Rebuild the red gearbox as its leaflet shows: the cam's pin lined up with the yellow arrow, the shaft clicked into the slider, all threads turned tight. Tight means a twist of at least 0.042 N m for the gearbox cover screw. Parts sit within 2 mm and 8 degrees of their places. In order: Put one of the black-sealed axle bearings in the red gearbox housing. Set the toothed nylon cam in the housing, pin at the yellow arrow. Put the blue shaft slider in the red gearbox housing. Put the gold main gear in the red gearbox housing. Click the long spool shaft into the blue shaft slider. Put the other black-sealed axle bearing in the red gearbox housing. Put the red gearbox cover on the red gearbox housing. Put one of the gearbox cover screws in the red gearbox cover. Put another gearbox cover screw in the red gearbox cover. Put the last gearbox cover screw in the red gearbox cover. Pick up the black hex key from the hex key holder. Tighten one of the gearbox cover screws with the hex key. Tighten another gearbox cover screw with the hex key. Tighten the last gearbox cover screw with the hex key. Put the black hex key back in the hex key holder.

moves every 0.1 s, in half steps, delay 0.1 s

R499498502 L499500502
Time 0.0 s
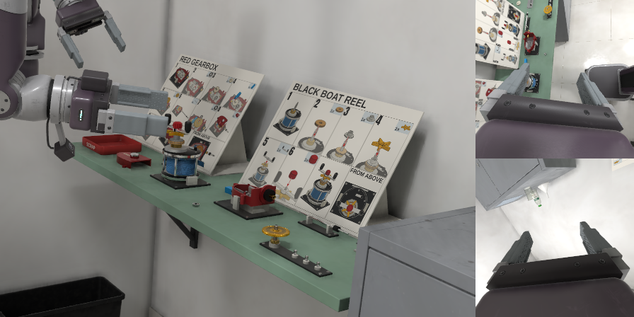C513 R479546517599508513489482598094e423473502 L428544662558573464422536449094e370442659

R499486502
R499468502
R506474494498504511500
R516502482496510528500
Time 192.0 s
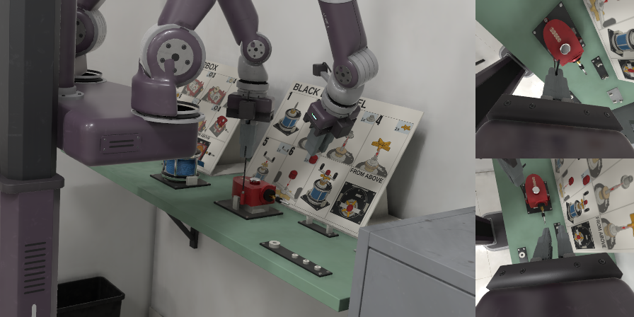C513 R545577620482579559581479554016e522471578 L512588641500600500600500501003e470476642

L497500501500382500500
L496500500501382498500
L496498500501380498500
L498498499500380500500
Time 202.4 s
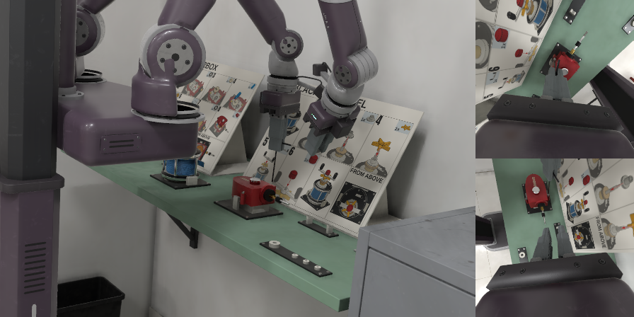C513 R545577620482579559581479554016e522471578 L529587653500600500454500411003e477483648

L497504501
L497504501500496500500
L495506502
L495506502
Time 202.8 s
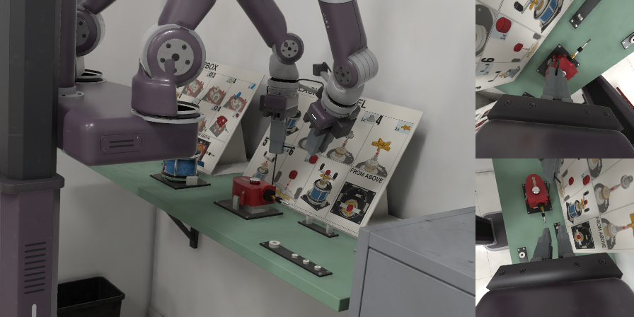C513 R545577620482579559581479554016e522471578 L529588653500600500464500407003e478483649

L495506502
L496506500
L496508500
L496506500
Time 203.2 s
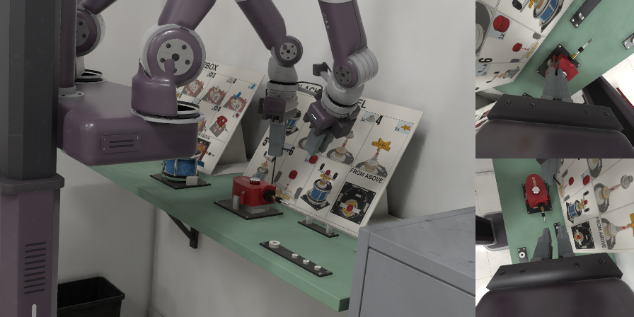C513 R545577620482579559581479554016e522471578 L528589653500600500464500407003e478484649

L497498501
hold
hold
hold
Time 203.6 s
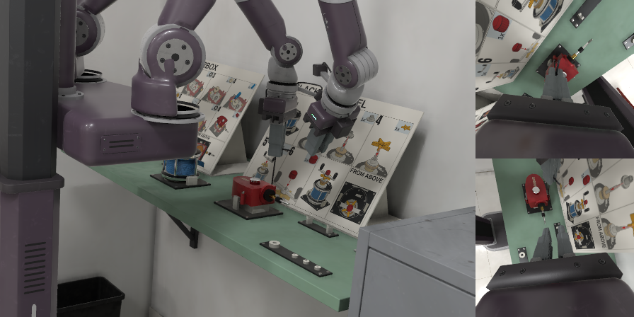C513 R545577620482579559581479554016e522471578 L528589653500600500464500407003e478484649

hold
hold
L496500500500508500500
L498500499500522500500
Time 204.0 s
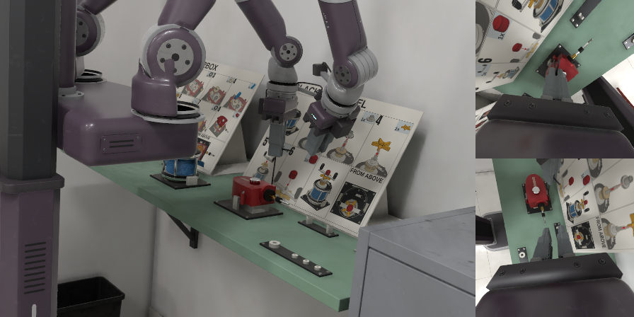C513 R545577620482579559581479554016e522471578 L528589653500600500464500407003e478484649

L498502499500550500500
L496502500498582499500
L496502500498604499500
L496500498499610502500
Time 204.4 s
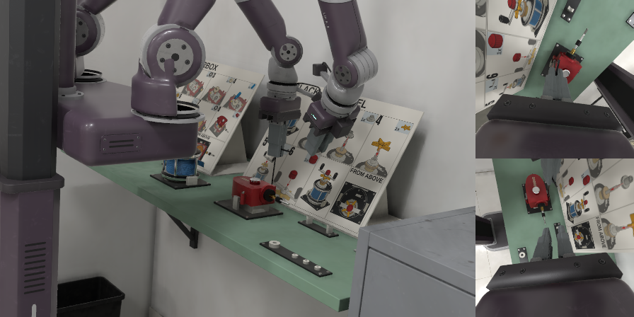C513 R545577620482579559581479554016e522471578 L528589653501600500428500431003e478484649

L496500498499612502500
L496502500498612499500
L494500499498612499500
L494500499500612500500
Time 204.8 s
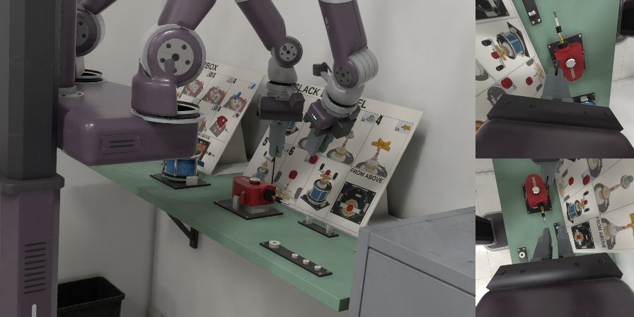C513 R545577620482579559581479554016e522471578 L528589653500600500400500505003e478484648

L496500500499612502500
L495502502497610501500
L496500503497610501500
L495500502500610500500
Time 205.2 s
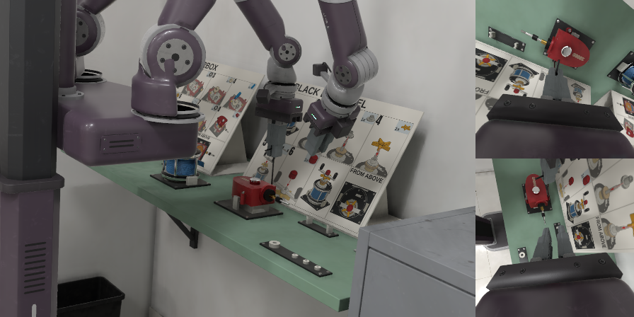C513 R545577620482579559581479554016e522471578 L528589653500600500435500576003e478484649

L496500503500612500500
L496500503500612500500
L496502503500610500500
L496502503500610500500
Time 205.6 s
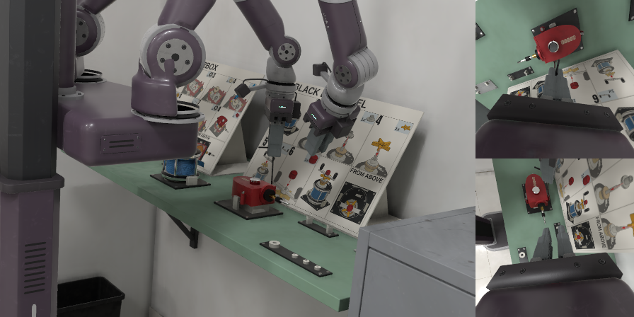C513 R545577620482579559581479554016e522471578 L527589653500600500510500599003e478484649

L496500503500610500500
L499500502499610502500
L499500502499612502500
L498502504498612499500
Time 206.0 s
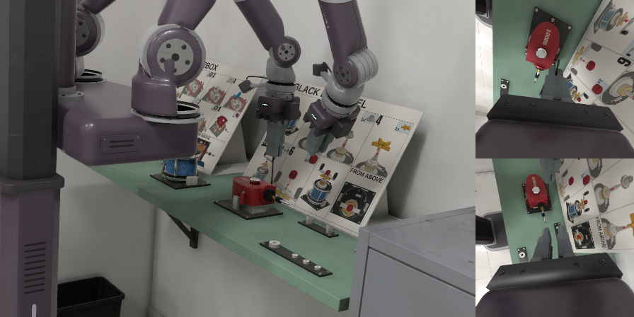C513 R545577620482579559581479554016e522471578 L528590653499600500579500562003e478484649

L499500502498610499500
L499500502498610499500
L500502500500612500500
L498502499500610500500
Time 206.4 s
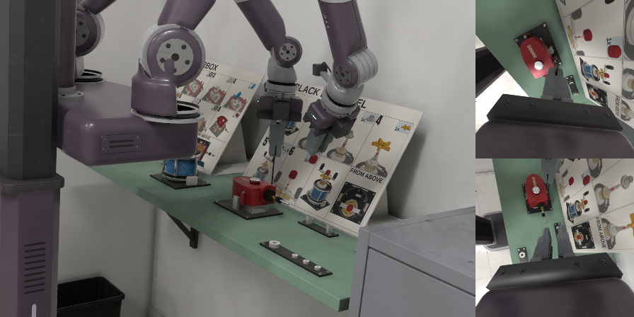C513 R545577620482579559581479554016e522471578 L528590654500600499599500486003e478484649

L498500499500610500500
L498500499498612499500
L498500499498588499500
L496500500498544499500
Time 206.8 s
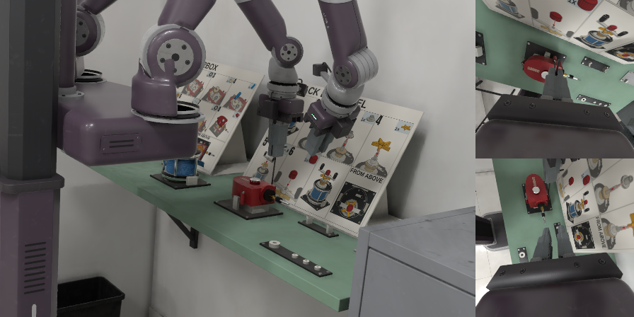C513 R545577620482579559581479554016e522471578 L528590653500600500559500419003e478484649

hold
hold
hold
L498494499501482503500
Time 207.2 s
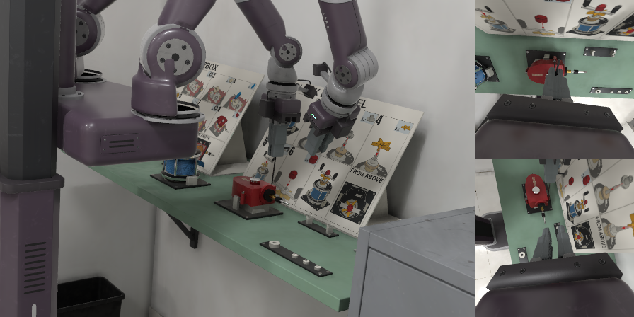C513 R545577620482579559581479554016e522471578 L528590653501600500550499413003e478484649

L496490500501458503500
L496488500500426500500
L496492500501398498500
L496496503500384500500
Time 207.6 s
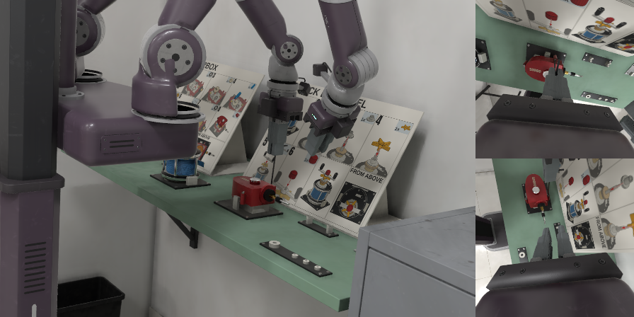C513 R545577620482579559581479554016e522471578 L528588653500600500579500439003e477483649

L496498503500380500500
L497498501502380501500
L496498498502382501500
L496498498502382501500
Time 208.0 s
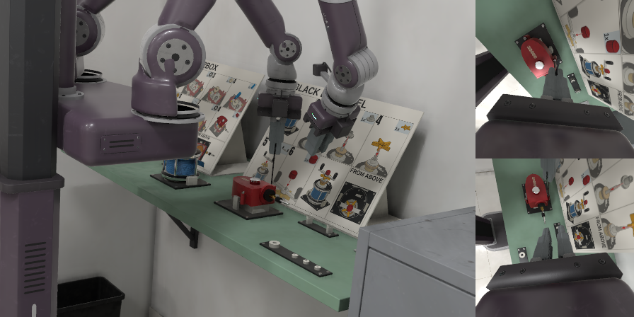C513 R545577620482579559581479554016e522471578 L528588653500600500598500521003e477483649

L496498500500380500500
L497498501500380500500
L497500501500380500500
L496500498500380500500
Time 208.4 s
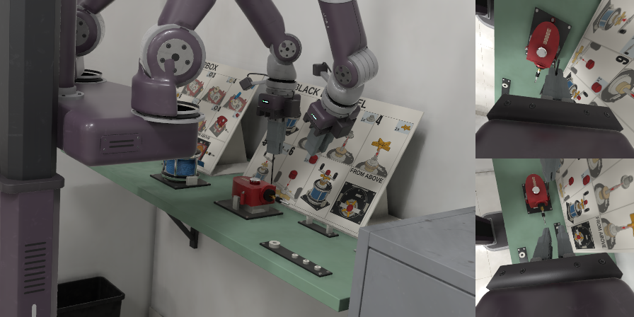C513 R545577620482579559581479554016e522471578 L528588653500600500547500588003e477483649

L496498498500380500500
L496498498500380500500
L498498499500380500500
L498498499500380500500
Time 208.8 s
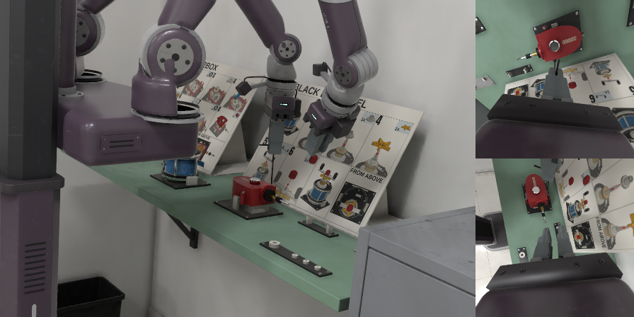C513 R545577620482579559581479554016e522471578 L527588653500600500463500593003e477483649

L498498499500380500500
L498498499502380501500
L500498500502380501500
L500498500500380500500
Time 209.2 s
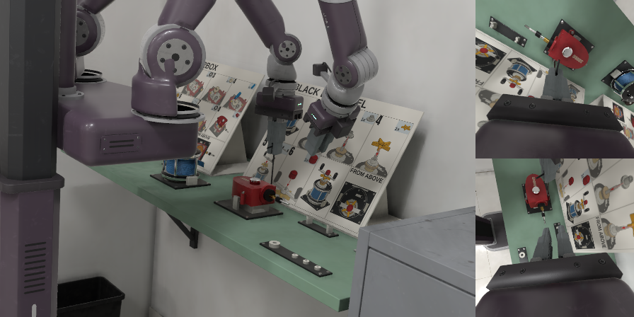C513 R545577620482579559581479554016e522471578 L528588653500600500405500531003e477483648

L500498500501380498500
L497498501501380498500
L499498502500380500500
L499498502500380500500
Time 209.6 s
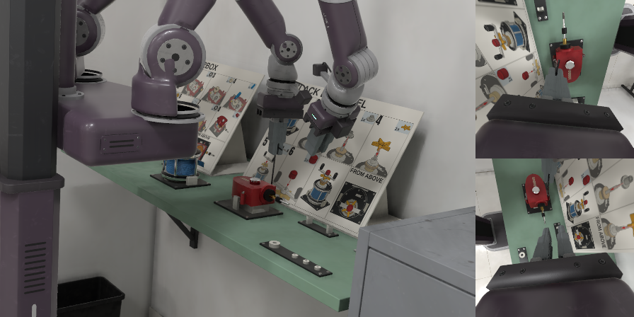C513 R545577620482579559581479554016e522471578 L528588653500600500410500457003e477483649

L499500502500388500500
L499502502500428500500
L496504503
L497504501
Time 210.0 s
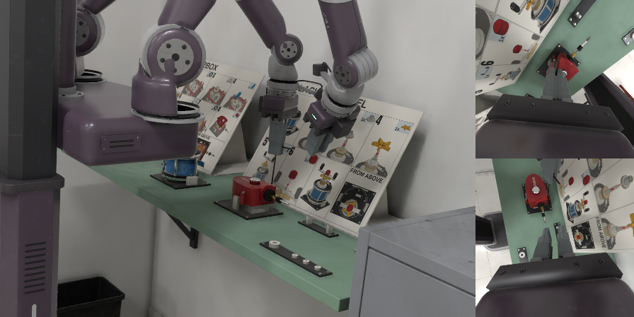C513 R545577620482579559581479554016e522471578 L528589653500600499464499407003e478484649

L497504501
L498504499502500501500
hold
hold
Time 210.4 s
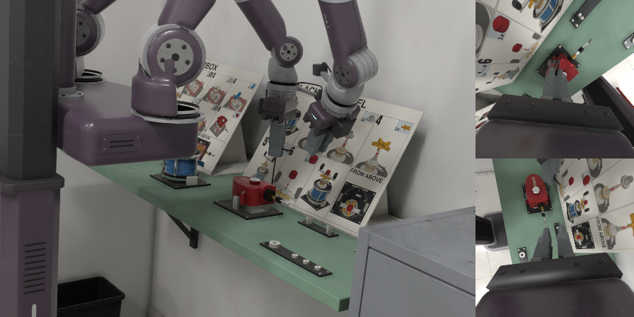C513 R545577620482579559581479554016e522471578 L528590653500600500464500407003e478485649

hold
L496500500498524499500
L496500500498568499500
L496500498500600500500
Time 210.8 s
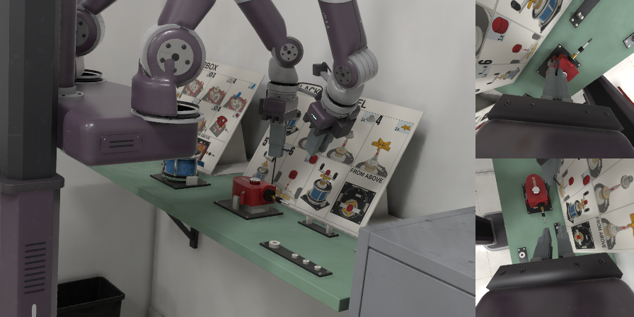C513 R545577620482579559581479554016e522471578 L528590653500600500453500412003e478484649

L496502500500612500500
L495500502498614499500
L495502502498614499500
L496500500500614500500
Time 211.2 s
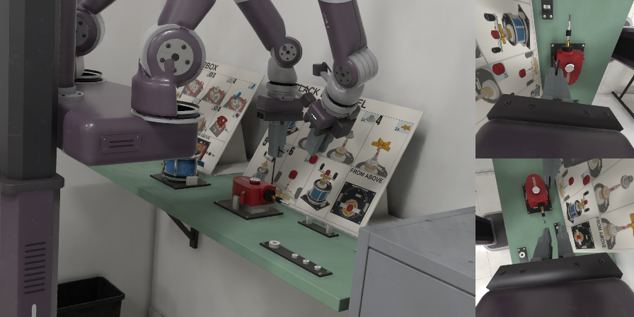C513 R545577620482579559581479554016e522471578 L528590653501600499404500474003e478484649

L496500498502614501500
L496500500500614500500
L496500500500614500500
L497502501499614502500
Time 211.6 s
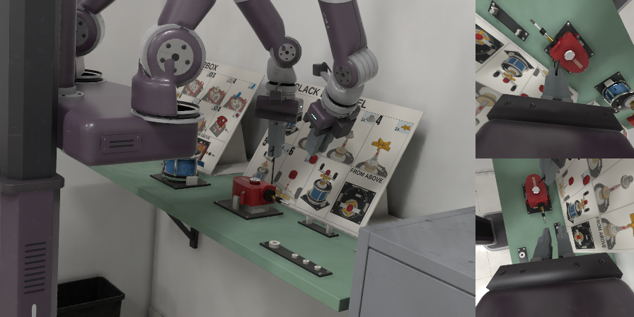C513 R545577620482579559581479554016e522471578 L528590653501600500416500554003e477484649

L497500501499614502500
L496500503498614499500
L496502503498614499500
L496500503500614500500
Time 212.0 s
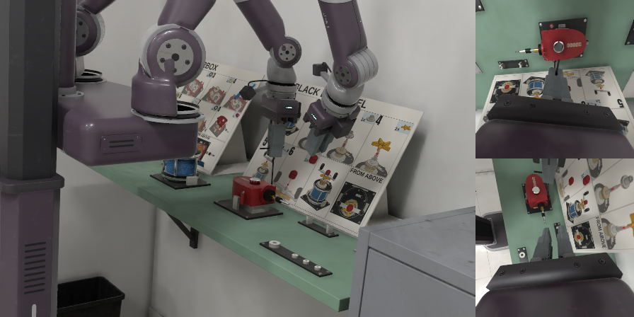C513 R545577620482579559581479554016e522471578 L528590653500600500472500596003e478484649

L499500502500614500500
L499500502500614500500
L499500502500614500500
L499500502498614499500
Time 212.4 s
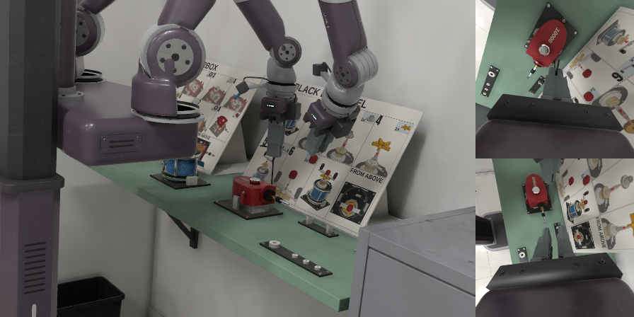C513 R545577620482579559581479554016e522471578 L528590653500600500561500579003e478484649

L499500502498614499500
L499502502498612499500
L498500499501614498500
L496500498501614498500
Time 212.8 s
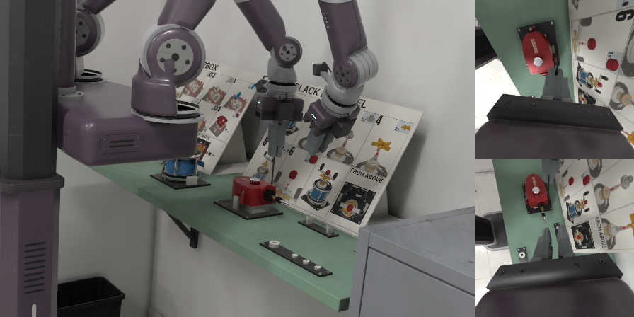C513 R545577620482579559581479554016e522471578 L528590654500600500600500509003e478484649

L497500501498614499500
L497502501497614501500
L498502499500614500500
L498500499500590500500
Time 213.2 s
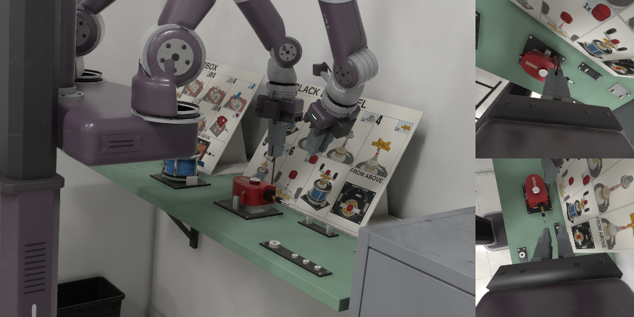C513 R545577620482579559581479554016e522471578 L528590653500600500574500432003e478484649

L498500499500544500500
hold
hold
L497494501500482500500
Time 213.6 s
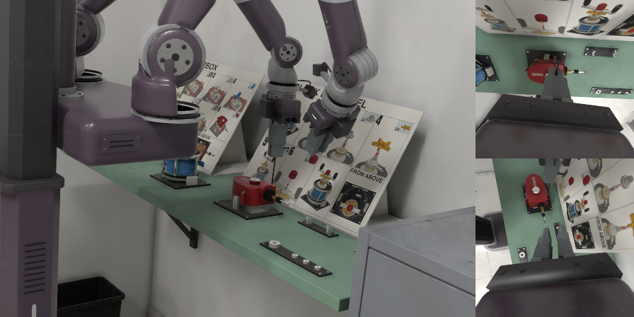C513 R545577620482579559581479554016e522471578 L528590653500600500550500413003e478484649

L497490501500460500500
L497488501500426500500
L496492503500398500500
L495496502500382500500
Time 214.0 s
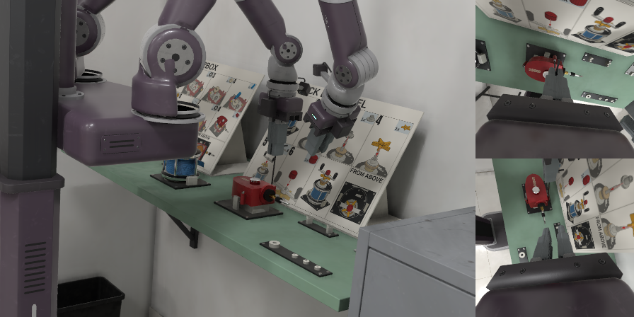C513 R545577620482579559581479554016e522471578 L528588653500600500579500439003e477484649

L496498500500380500500
L498498499502380501500
L498498499502382501500
L496500500500382500500
